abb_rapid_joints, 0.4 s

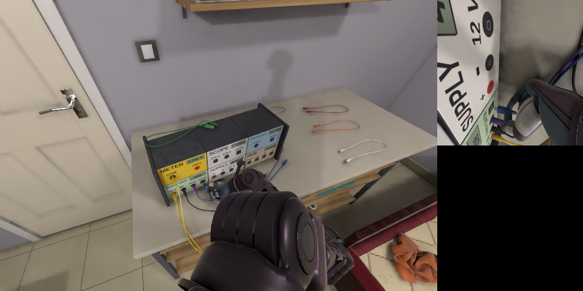R joints -37 18 44 106 81 -60 117, 287 -390 839, 95 31 -4, -6 3 -100, 0, tips 14 29 91, 16 45 93, 6 38 53, -8 36 47, -18 35 43. Torso joints 713. Base. Head -65 44. Camera 83 -77 1438, 30 -65 -70, -91 -42 0
MoveAbsJ [-36.8,18.0,43.6,105.7,81.3,-60.4,116.6], vmax, fine, tool0;
g_MoveTo 0.0;
Set_thumb [14.3,29.2,91.0];
Set_index [15.9,44.9,92.9];
Set_middle [5.8,37.7,52.5];
Set_ring [-8.5,35.8,46.5];
Set_little [-18.3,35.4,42.6];
Set_torso [713.4];
Set_base [0.0,0.0,0.0];
Set_head [-65.0,44.5];

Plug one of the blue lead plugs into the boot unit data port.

MoveAbsJ [-36.0,19.5,43.5,104.7,81.7,-61.3,117.4], vmax, fine, tool0;
Set_thumb [17.3,50.0,77.9];
Set_index [19.8,25.9,77.4];
Set_ring [-8.6,36.0,46.3];
Set_little [-18.0,35.4,42.7];
Set_base [0.2,0.1,0.0];
